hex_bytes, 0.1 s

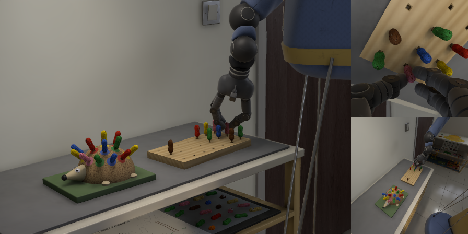R 151 483 1793, -16 93 34, -95 -24 21, 8, tips 0 -14 177, 15 13 178, -15 20 178. Base. Camera 1357, -1 25 97, 100 3 0

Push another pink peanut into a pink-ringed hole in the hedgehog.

7DB82877F800800800FFF800800800800800800800800800800800800
